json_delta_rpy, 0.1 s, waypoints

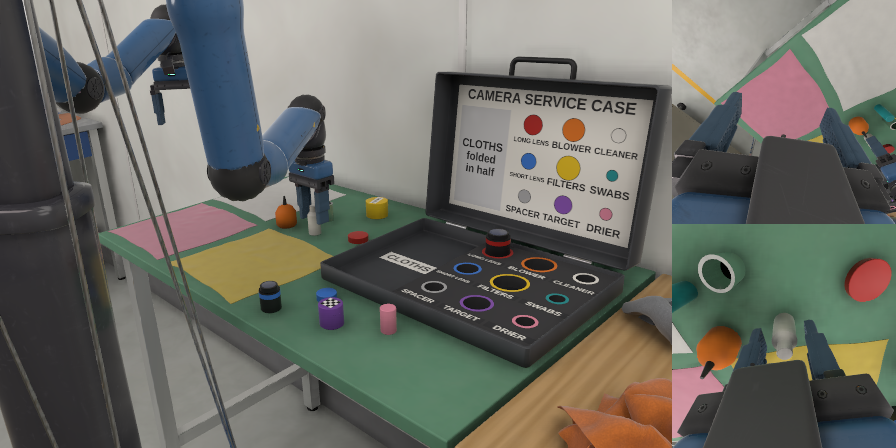R 432 -294 44, 0 0 -100, -68 -73 0, 46. L 623 38 231, 0 0 -100, 0 -100 0, 94. Base. Camera -799 -476 498, 93 10 -36, 9 -99 -6

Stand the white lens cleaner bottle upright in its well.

{"right": {"position": {"x": 0.4, "y": -0.1, "z": -6.8}, "rotation": {"roll": -0.2, "pitch": 0.1, "yaw": -0.1}, "grip": 0.07}, "left": {"position": {"x": 0.0, "y": -0.1, "z": 0.6}}, "base": {"forward": -0.1, "left": 0.2, "turn_left": 0.0}}
